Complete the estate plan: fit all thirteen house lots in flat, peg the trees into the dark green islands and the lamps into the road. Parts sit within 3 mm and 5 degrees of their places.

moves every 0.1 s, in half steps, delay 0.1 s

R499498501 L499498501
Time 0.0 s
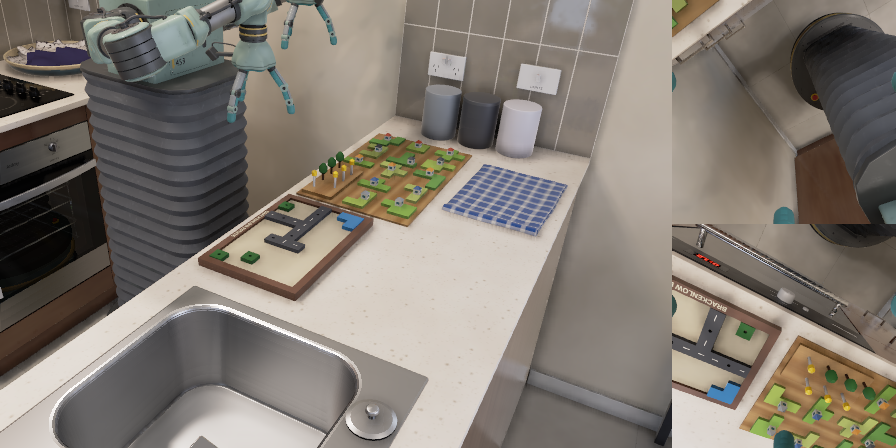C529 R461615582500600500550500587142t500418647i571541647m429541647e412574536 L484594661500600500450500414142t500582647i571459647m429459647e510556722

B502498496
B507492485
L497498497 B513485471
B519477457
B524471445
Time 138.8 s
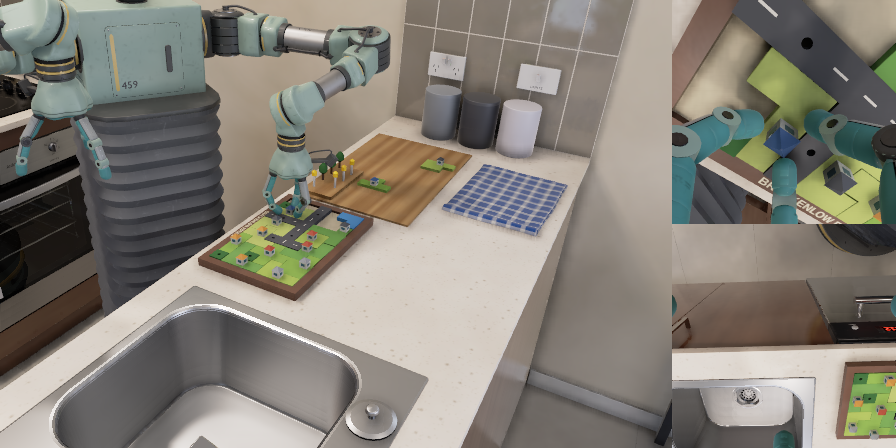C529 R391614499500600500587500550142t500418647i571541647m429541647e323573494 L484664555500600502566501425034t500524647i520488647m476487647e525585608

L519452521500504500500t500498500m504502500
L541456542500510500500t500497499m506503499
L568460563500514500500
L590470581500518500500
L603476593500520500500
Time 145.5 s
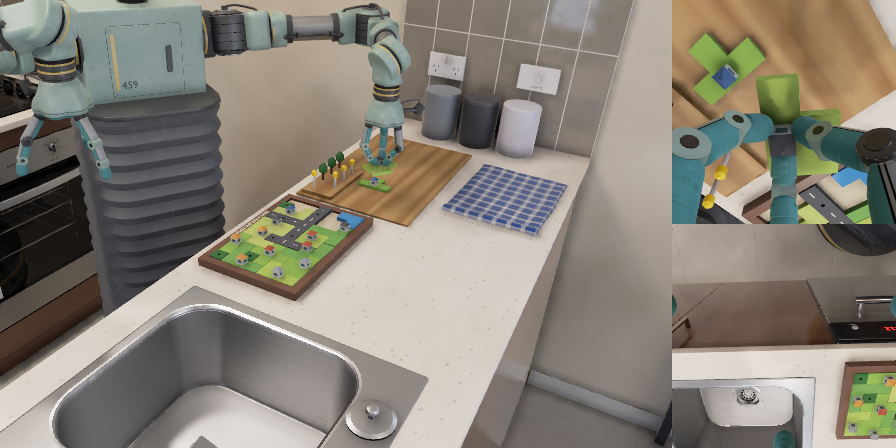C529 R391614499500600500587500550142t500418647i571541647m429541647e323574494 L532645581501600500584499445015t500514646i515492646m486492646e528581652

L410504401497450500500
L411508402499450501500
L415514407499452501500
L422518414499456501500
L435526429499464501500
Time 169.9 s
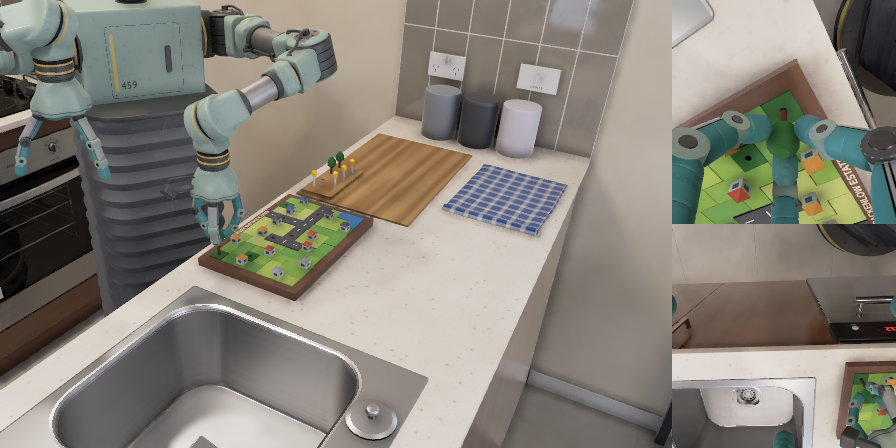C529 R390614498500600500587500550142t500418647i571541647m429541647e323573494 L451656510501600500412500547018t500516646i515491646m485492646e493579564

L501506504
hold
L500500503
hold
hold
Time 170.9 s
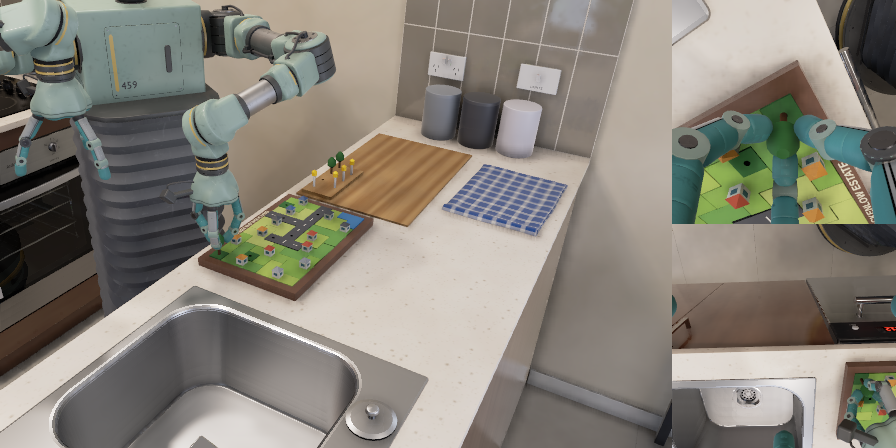C529 R390614498500600500587500550142t500418647i571541647m429541647e323573494 L451658510502600501412501547018t500516646i515491646m485492646e492580563

Lt500496498i495503498m505503498
Lt500499499i498501499m502501499
Lt500501500i501500500m499500500
Lt500502500i502499500m498499500
Lt500503500i503498500m497498500
Lt500504500i503498500m497498500
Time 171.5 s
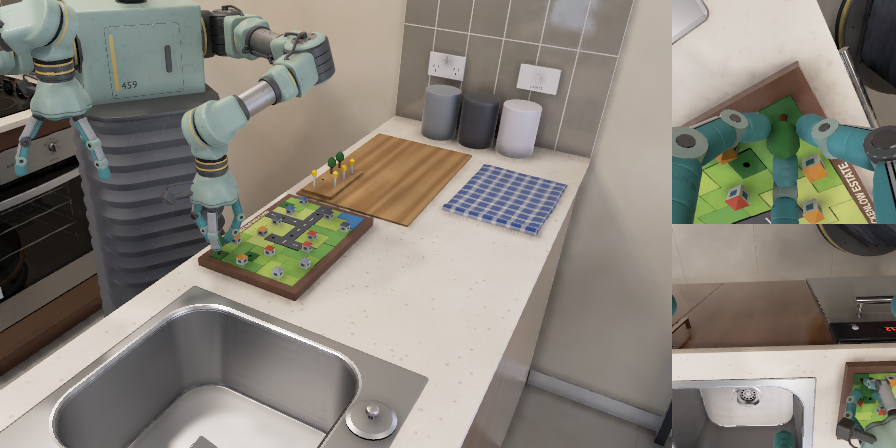C529 R390614498500600500587500550142t500418647i571541647m429541647e323573494 L451659510502600501412501547022t500519646i517490646m483491646e492581563

Lm497498500
Lm498498500
Lt500502500i501499500m498498500
Lt500501500
Lt500501501
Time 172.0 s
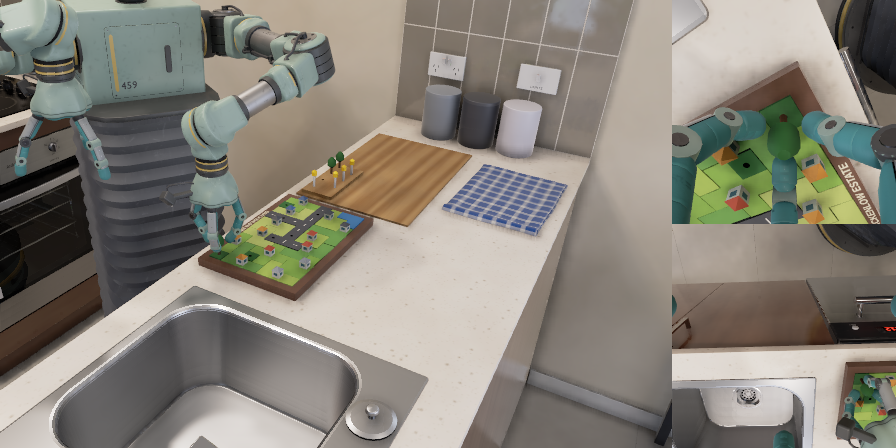C529 R390614498500600500587500550142t500418647i571541647m429541647e323573494 L451659510502600501412501547030t500523646i519488646m480489646e492581563

hold
hold
hold
hold
hold
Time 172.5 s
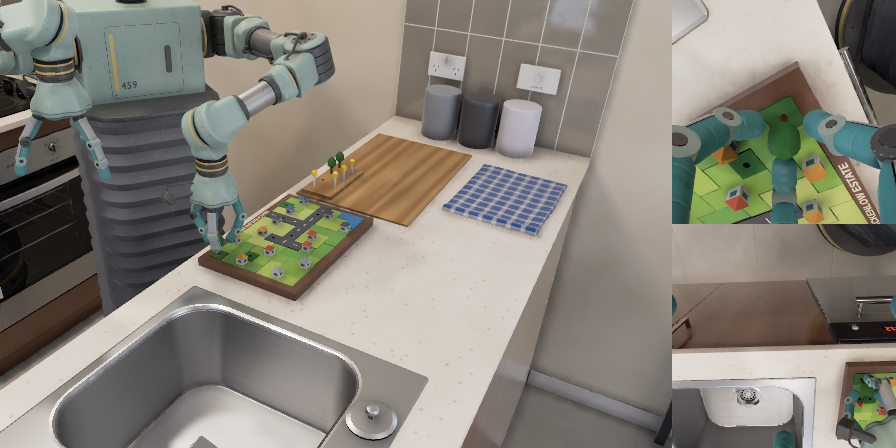C529 R390614498500600500587500550142t500418647i571541647m429541647e323573494 L451659510502600501412501547031t500523647i520488646m479488646e492581563

L501480504
L501460504
L501444507
L504440513t500501500i501500501
L515444535500502500500
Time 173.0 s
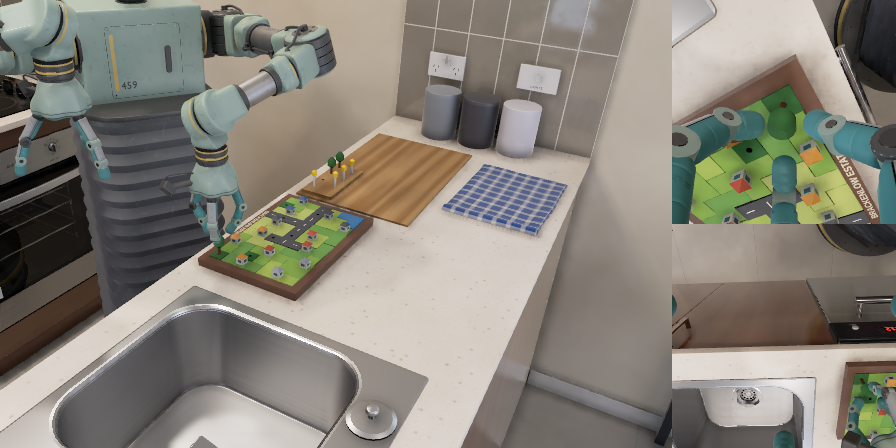C529 R390614498500600500587500550142t500418647i571541647m429541647e323573494 L451651510502600501412502547031t500523647i520488646m479488646e492575564

L530452559
L547464590500502500500
L559472612500504500500
L565480628
L567484633501504501500
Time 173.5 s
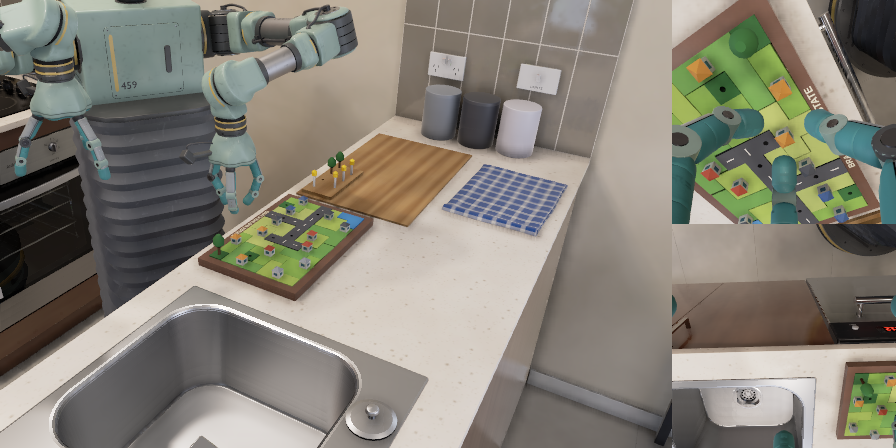C529 R391614498500600500587500550142t500418647i571541647m429541647e323573494 L461643529502600500413502549032t500524647i521488647m479488646e507568579

L566490635501506501500
L566494635
L566498635501506501500
L567500636
L569504635501504501500
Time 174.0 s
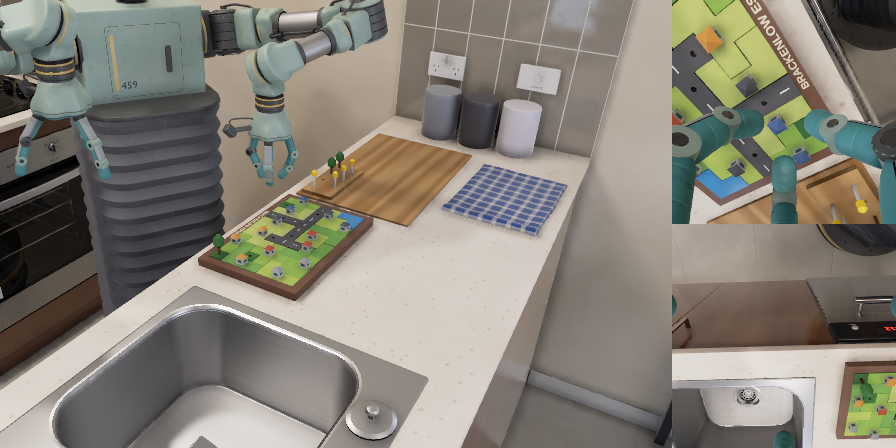C529 R391614498500600500587500550142t500418647i571541647m429541647e323573494 L475642555501600500415501552032t500524647i521488647m479488646e520567601

L567506633500504500500
L566508635500506500500
L565510633
L565514633501504501500
L563518629501504501500
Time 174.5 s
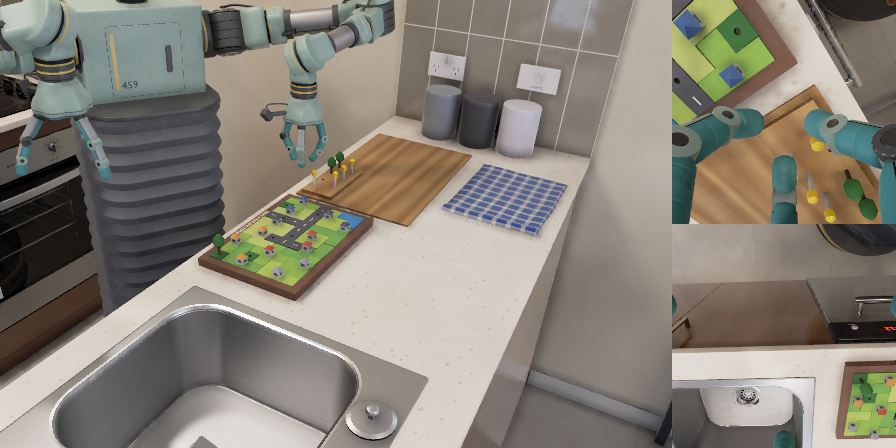C529 R391614499500600500587500550142t500418647i571541647m429541647e323573494 L492645587500600500417501555032t500524647i521488647m479488646e528574647

L558520620
L552522607501504499500
L544522590501504499500
L535524574
L524526554
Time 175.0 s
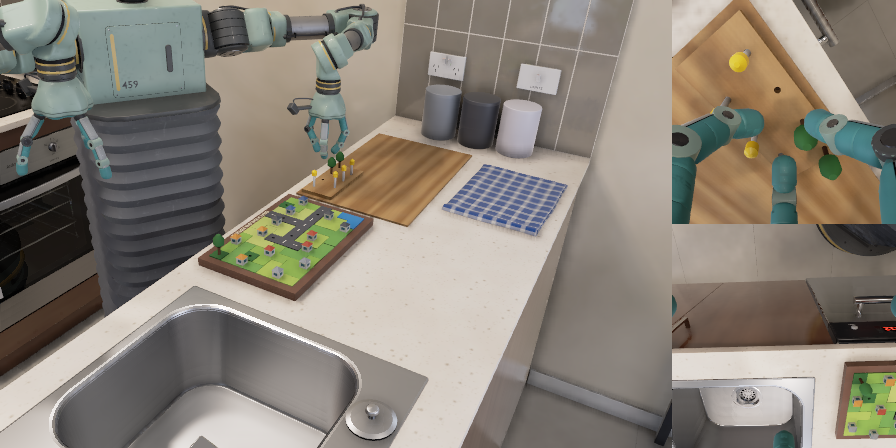C529 R391614499500600500587500550142t500418647i571541647m429541647e323573494 L504650610500600500418500558032t500524647i521488647m479488646e519588679

L517526536
L508516520
L502506509
hold
hold
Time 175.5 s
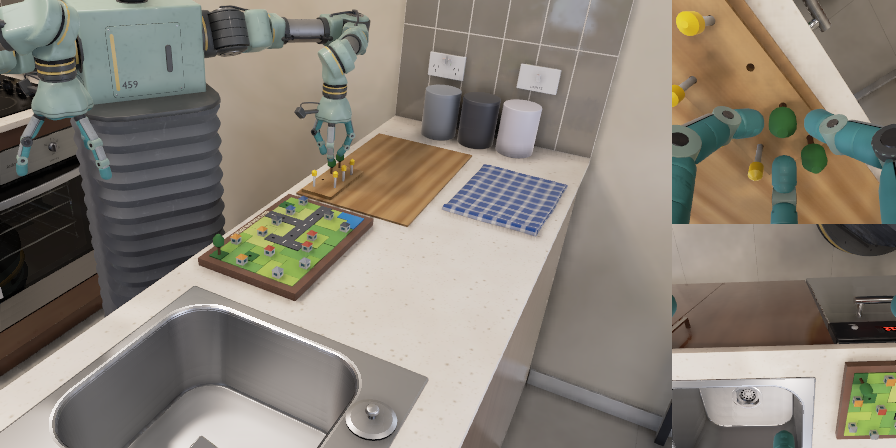C529 R391614499500600500587500550142t500418647i571541647m429541647e323573494 L506654614500600500418500558032t500524647i521488647m479488646e516592684

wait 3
L494496500
hold
hold
L497498500
hold
hold
L500506503
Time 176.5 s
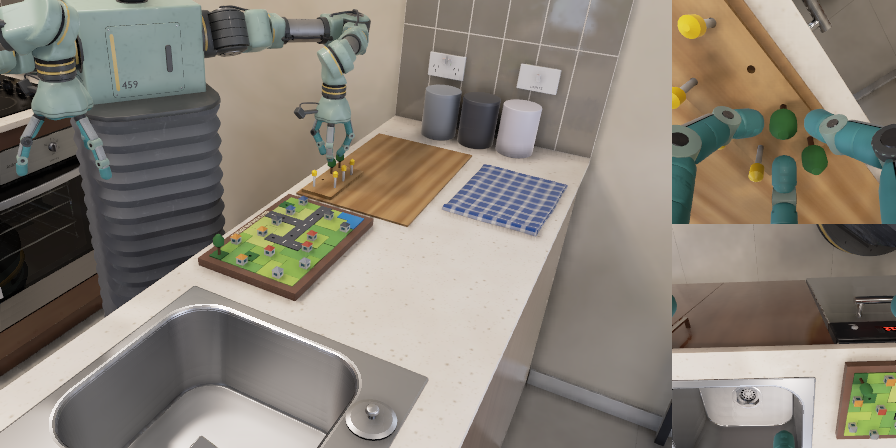C529 R391614499500600500587500550142t500418647i571541647m429541647e323573494 L506654614500600500418500558032t500524647i521488647m479488646e516591684

L503516503500502500500
L503524503
L501524501t500495500i496503500m503502500
L499520501i495503500m504502500
L499512501t500495500i495503499m504502500
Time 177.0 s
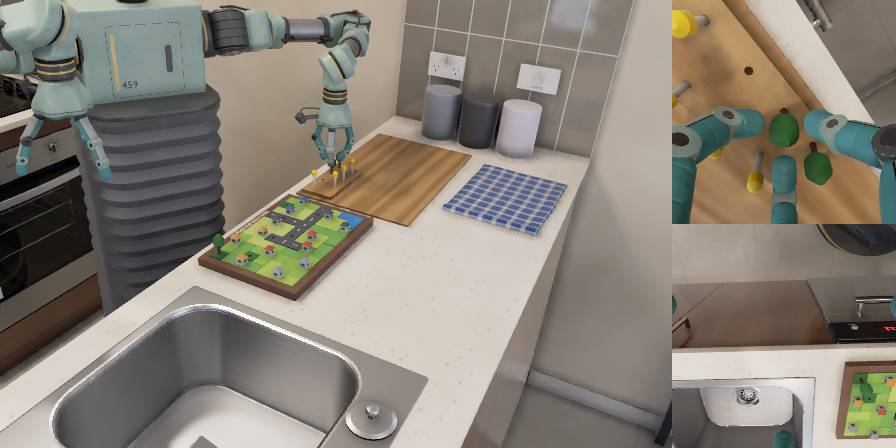C529 R391614499500600500587500550142t500418647i571541647m429541647e323573494 L507658614500600500419500559030t500523647i520489647m480489646e516591684

Lt500495500i495503499m504502500
L497500500t500496500m504502500
Lt500498499i497502499m503501499
Lt500495497i493504496m506504496
Lt500494497i492505496m508505496
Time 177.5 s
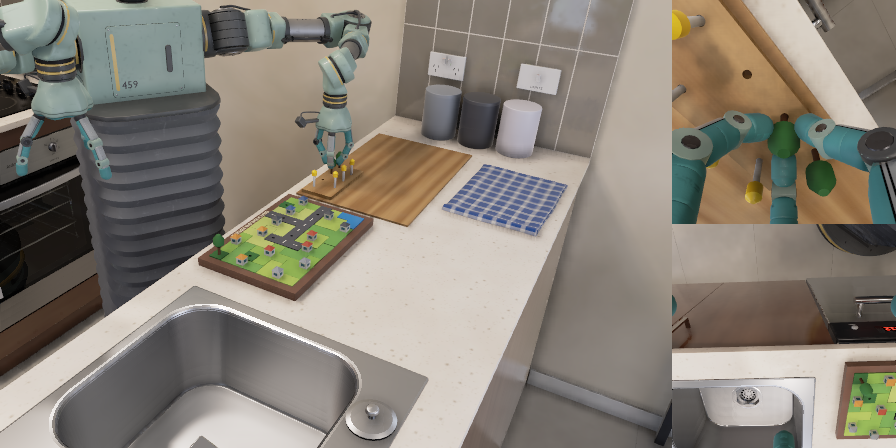C529 R391614499500600500587500550142t500418647i571541647m429541647e323573494 L507660614500600500419500559019t500517647i515492647m485491647e517591683

Li492504496m507504496
hold
hold
L497476503
L499456501
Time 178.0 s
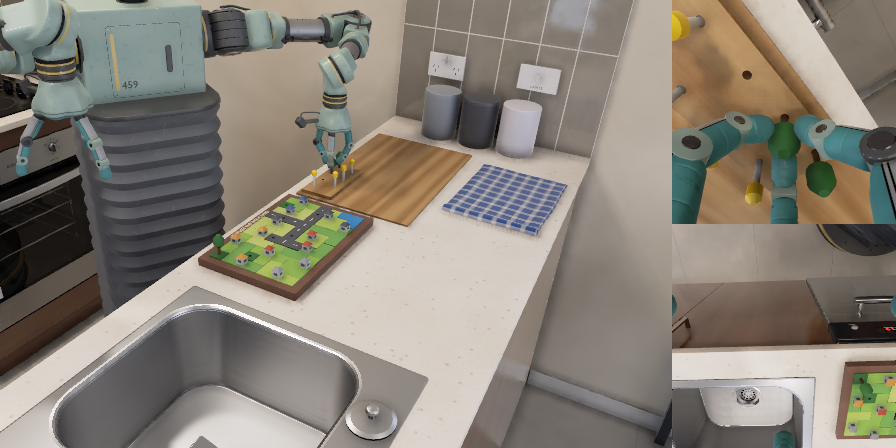C529 R391614499500600500587500550142t500418647i571541647m429541647e323573494 L507660614500600500419500559017t500516646i514492646m485492646e517591683

L496440496
L492436485
L481440458
L469448425500500500500
L457460390
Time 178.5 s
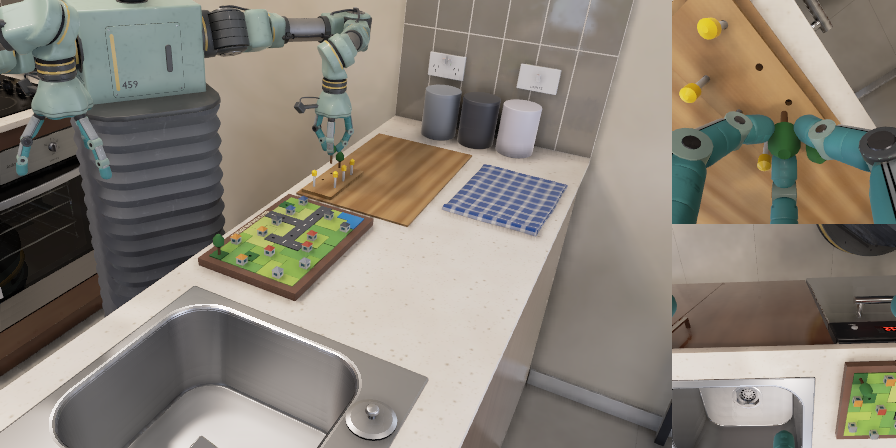C529 R391614499500600500587500550142t500418647i571541647m429541647e323573494 L505648610500600500419500559017t500516646i514492646m485492646e521587676

L449470367
L444480356
L442488353
L439494353
L440498354
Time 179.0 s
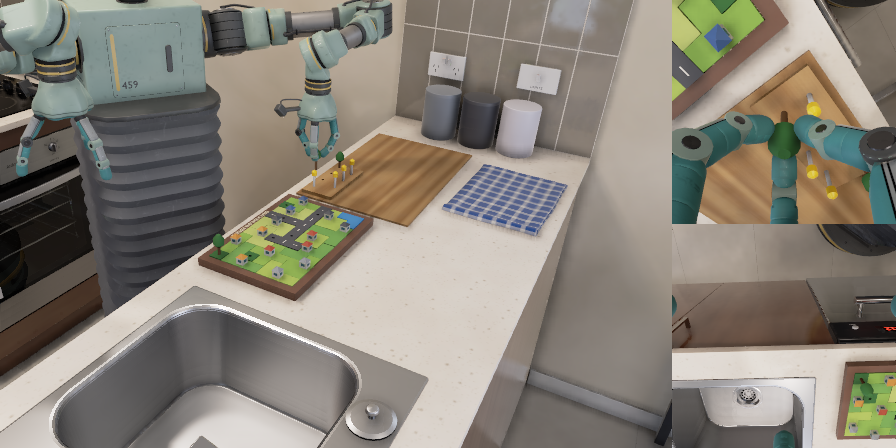C529 R391614498500600500587500550142t500418647i571541647m429541647e323573494 L494643580500600501419500558017t500516646i514492646m485492646e529573636

L442502353
L442504353
L442508353
L443510354499500499500
L444516356
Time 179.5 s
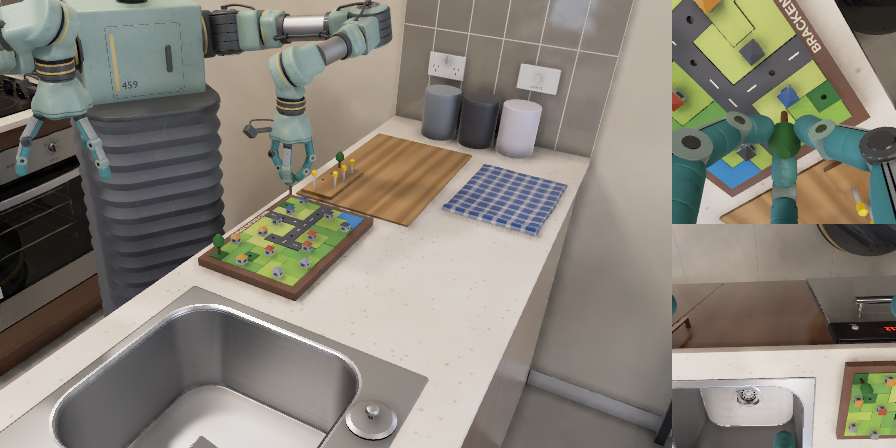C529 R391614499500600500587500550142t500418647i571541647m429541647e323573494 L481644547500600501419500558017t500516646i514492646m485492646e521572599

L446518360
L451522372
L456524386
L465526408i493505496m507503497
L474528427
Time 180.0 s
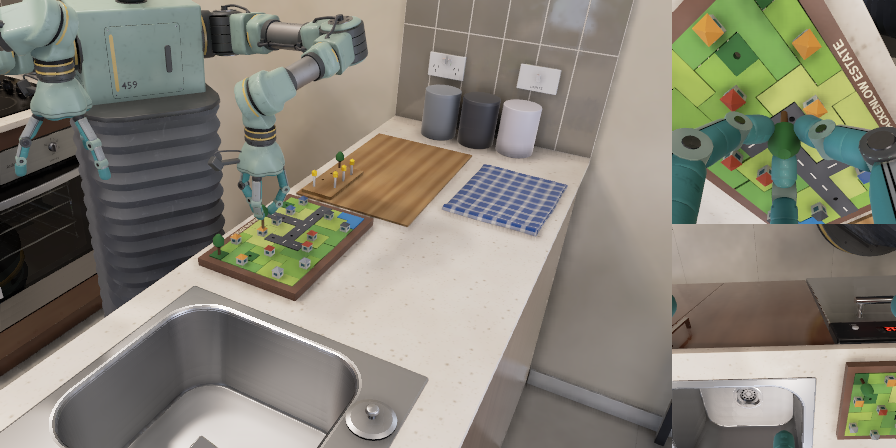C529 R390614498500600500587500550142t500418647i571541647m429541647e323573494 L471649520501600501419500558017t500516646i514492646m485492646e507575578

L484528453
L490528474
L496518490
hold
hold
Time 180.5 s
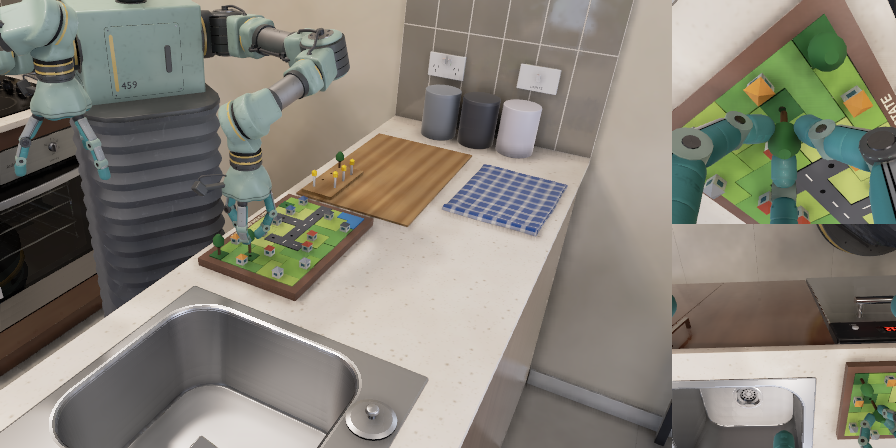C529 R390614498500600500587500550142t500418647i571541647m429541647e323573494 L466655509501600501419500558017t500516646i514492646m485491646e499580569

hold
hold
hold
L501498504
L503498506
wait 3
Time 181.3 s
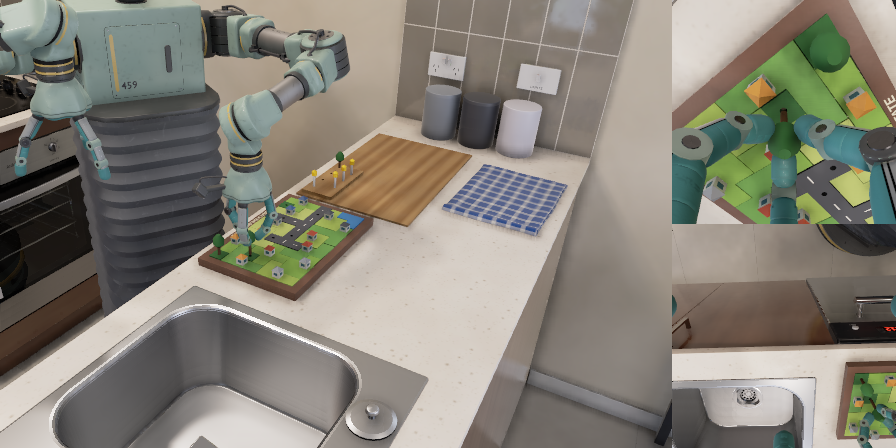C529 R390614498500600500587500550142t500418647i571541647m429541647e323573494 L467655509501600500419500558017t500516646i514492646m485491646e500580569

L501498501500500503500
L501500501
L503502503500500503500
L501504504
L501504504
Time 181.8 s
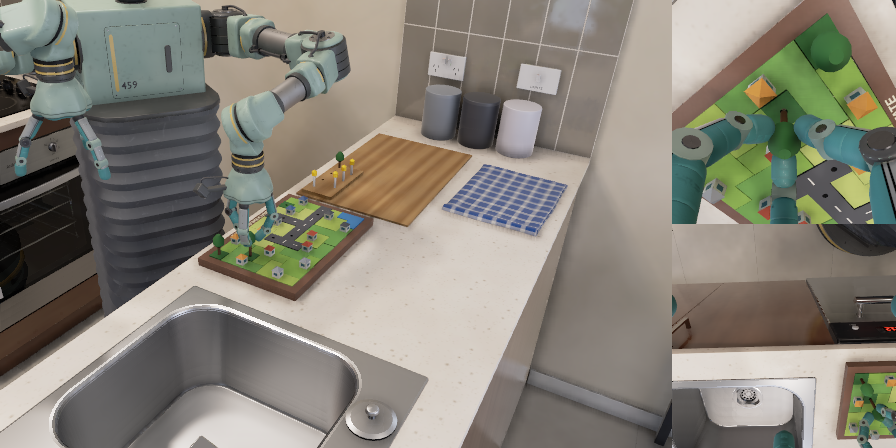C529 R390614498500600500587500550142t500418647i571541647m429541647e323573494 L467656509499600501419499559017t500516646i514492646m485491646e500581570

L500506503
hold
hold
hold
Lm506504498
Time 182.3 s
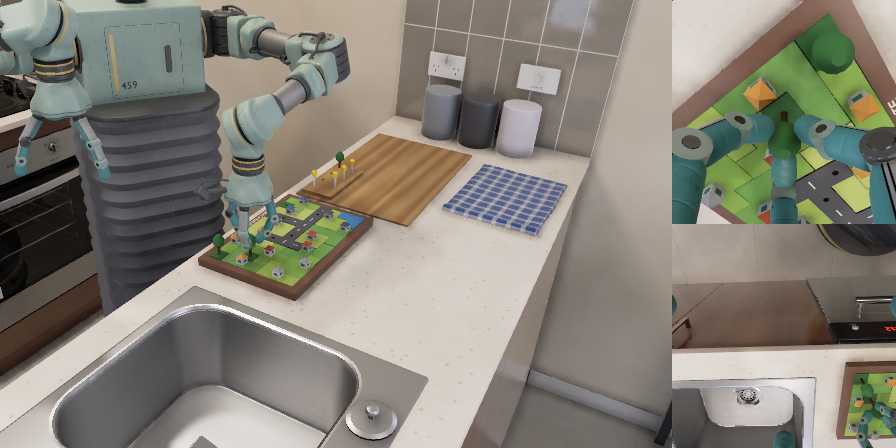C529 R390614498500600500587500550142t500418647i571541647m429541647e323573494 L467657509499600501419499559017t500516646i514492646m485491646e500582569

hold
hold
L498500504
L498504504500500497500
L498506504
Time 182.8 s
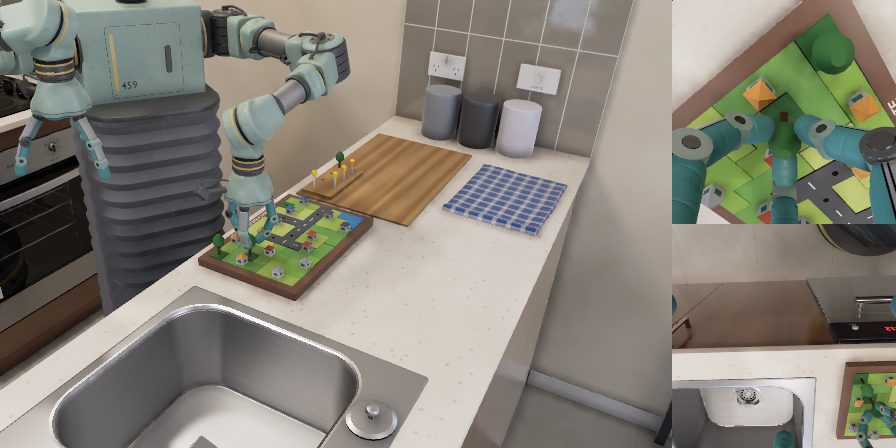C529 R390614498500600500587500550142t500418647i571541647m429541647e323573494 L467657509500600501419499558017t500517646i514492646m485492646e500582569

L500506503
hold
Lt500496498i495503498m505502498
Lt500499499i498501499m502501499
Lt500501500i501500500m499500500
Lt500502500i502499500m498499500
Lt500503500i503498500m497498500
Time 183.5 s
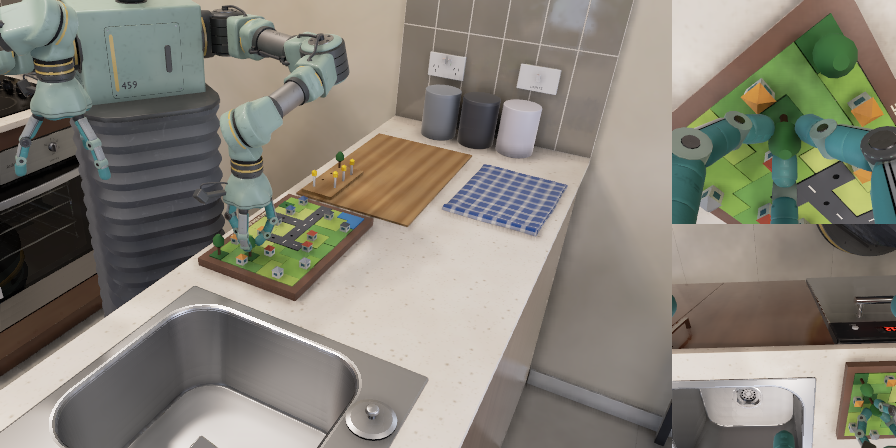C529 R390614498500600500587500550142t500418647i571541647m429541647e323573494 L467658509501600501419500558020t500518646i515492646m484491646e500582569

Lt500504500i504498500m496498500
Lt500504500i503498500m497498500
Li503498500
hold
hold
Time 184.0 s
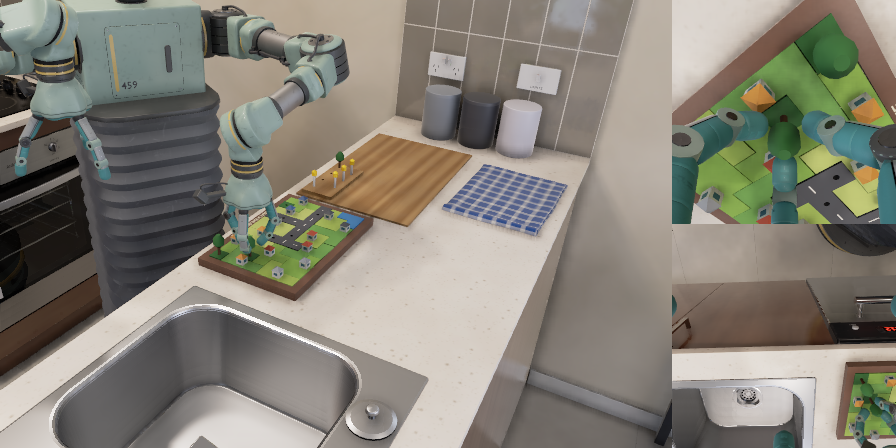C529 R390614498500600500587500550142t500418647i571541647m429541647e323573494 L467659509501600501419500559029t500523646i519490646m480489646e500582569

Li501499501
hold
hold
hold
hold
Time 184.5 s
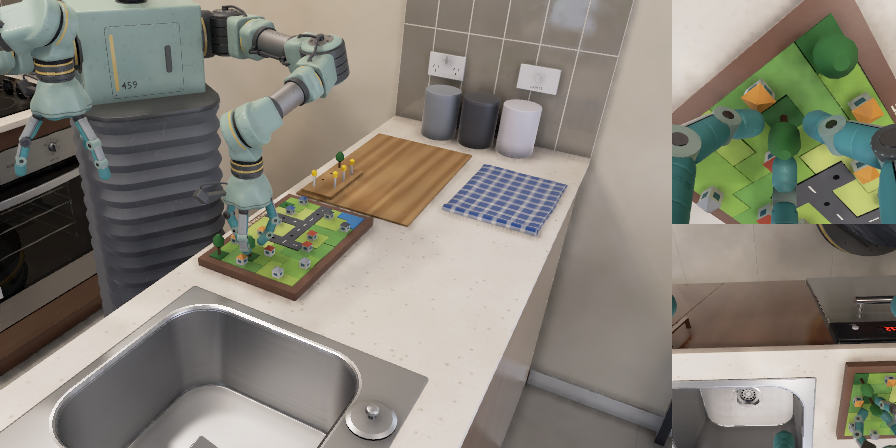C529 R390614498500600500587500550142t500418647i571541647m429541647e323573494 L467659509501600501419500559031t500523646i521488647m480489646e500582569

L501478504m500499500
L501458504
L501442507
L504440516t500501500m499500500
L512446540500498500500
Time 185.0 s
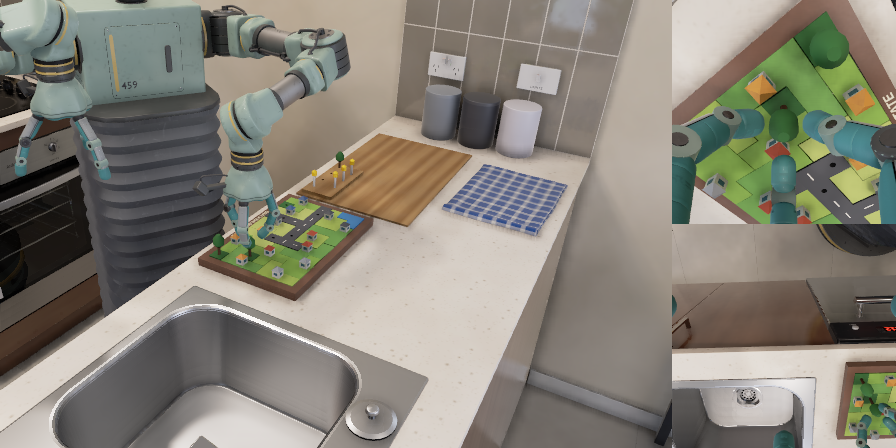C529 R390614498500600500587500550142t500418647i571541647m429541647e323573494 L467653509501600501419500559031t500523646i521488647m480488646e500579570

L525454569500496500500
L538464601500494500500
L548472624500492500500
L552480640500490500500
L554486645501490501500
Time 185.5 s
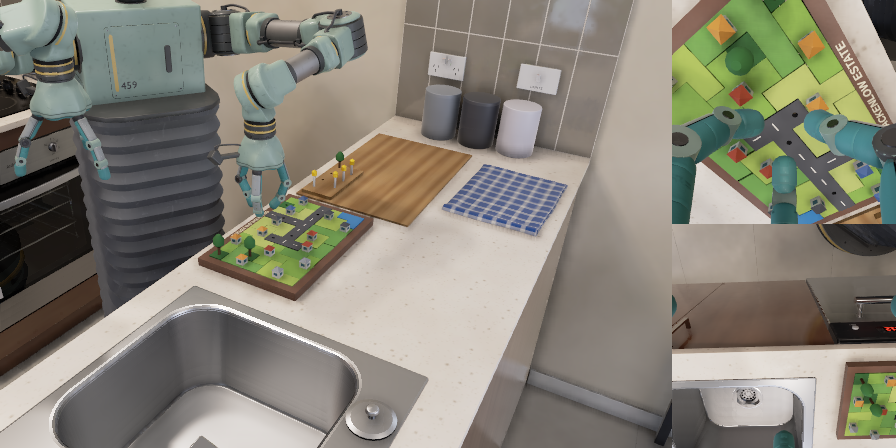C529 R390614498500600500587500550142t500418647i571541647m429541647e323573494 L474643527501600500417501555032t500524646i521488647m479488647e514571588

L553490647501490501500
L554494645501490501500
L553498647500490500500
L553502647500490500500
L551504645501492499500
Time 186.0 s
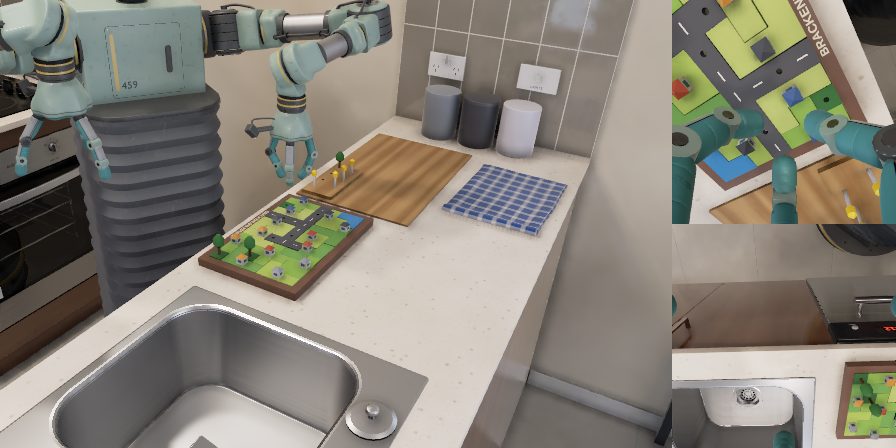C529 R391614499500600500587500550142t500418647i571541647m429541647e323573494 L486642559500600500413500549032t500524646i521488647m479488647e527572620

L553506644503492500500
L553508644503490500500
L551510643501490501500
L551512643500490500500
L550516641500492500500
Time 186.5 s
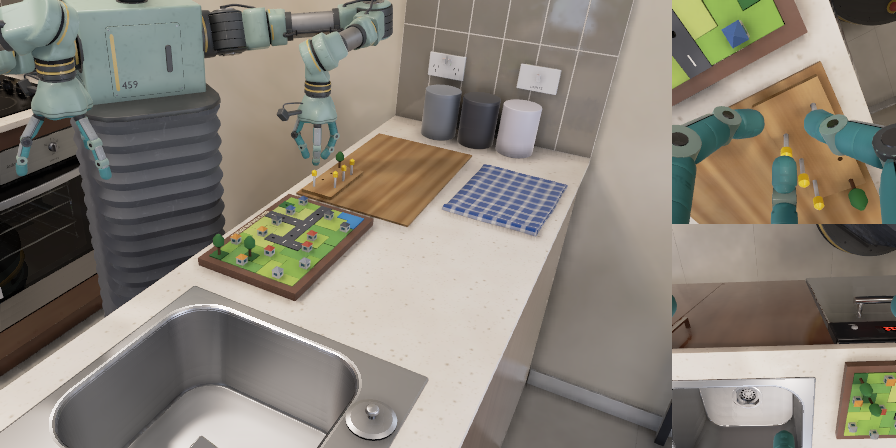C529 R391614499500600500587500550142t500418647i571541647m429541647e323573494 L498644588500600500410500543032t500524646i521488647m479488647e528577651

L545518632501492499500
L540522621501492499500
L535522601501492499500
L530524583
L521526559501496499500
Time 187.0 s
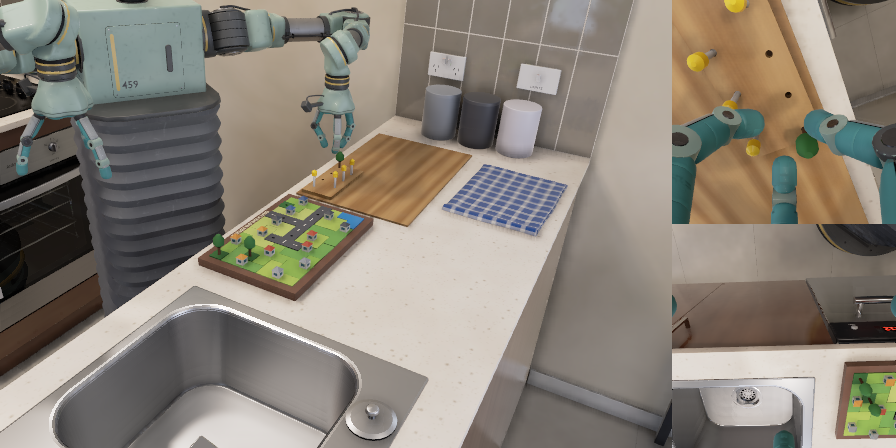C529 R391614499500600500587500550142t500418647i571541647m429541647e323573494 L509649618500600499407500537032t500524646i521488647m479488647e512593690

L512526540
L506518522
hold
hold
hold
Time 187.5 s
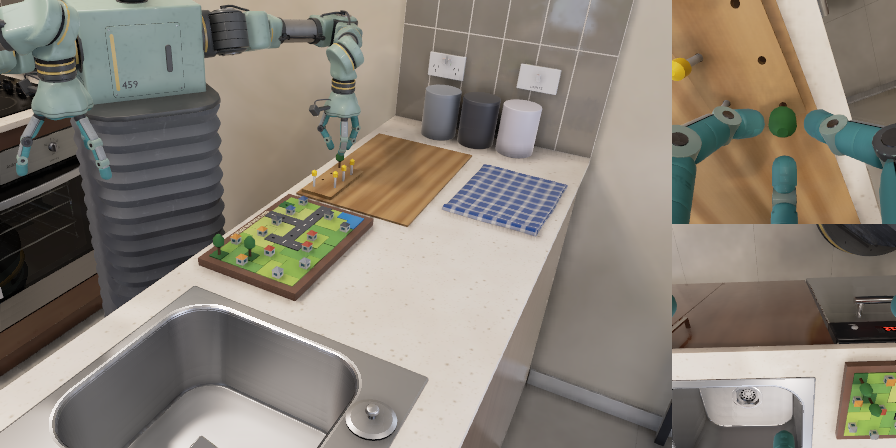C529 R391614499500600500587500550142t500418647i571541647m429541647e323573494 L512654624500600500407500536032t500524646i521488647m479488647e508595695

hold
hold
L494496500
hold
hold
L497498500
L497498500
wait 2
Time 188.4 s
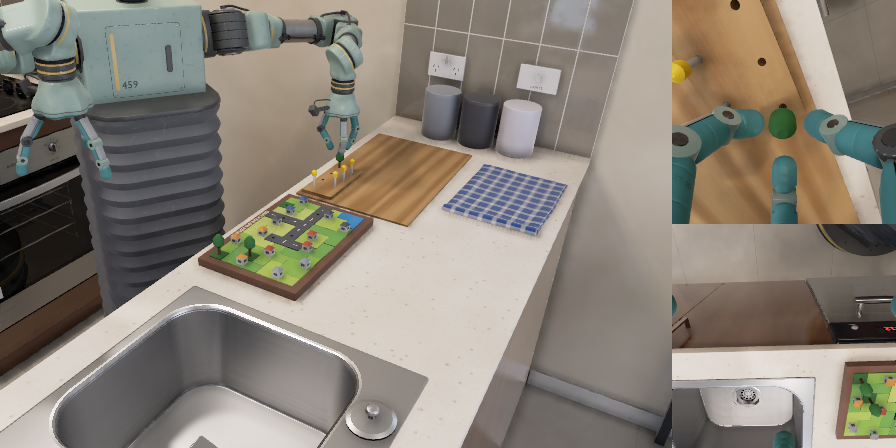C529 R391614499500600500587500550142t500418647i571541647m429541647e323573494 L511654624500600500407500536032t500524646i521488647m479488647e508594695

L499506501e502510496
L501516501e501508499
L503522503
L500524503t500496500i496502500m504502500
L499518501i495503500
L497512500t500496500i495503500m504502500
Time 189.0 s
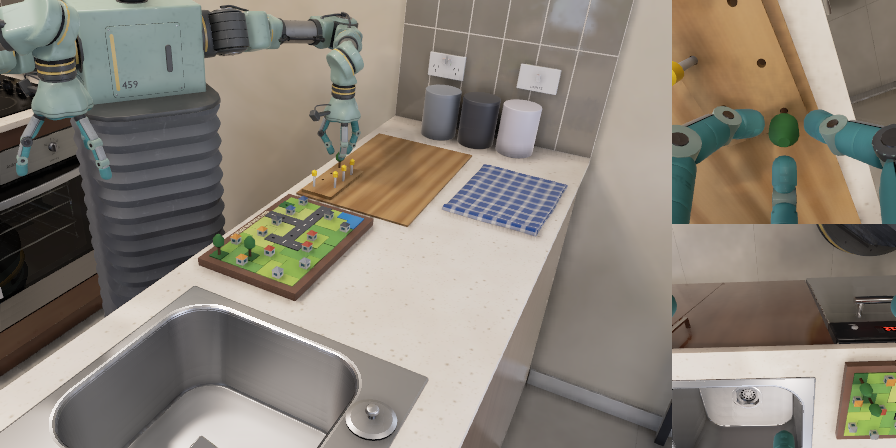C529 R391614499500600500587500550142t500418647i571541647m429541647e323573494 L512658624500600500407500536028t500522646i519489647m481489647e508596695

L499506501t500496500i495503500m504502500
Lt500496500m504502500
L497498503500498500500t500499500i498501499m501501499
Lt500497498i494503496m505503497
Lt500495497i491505495m508505496
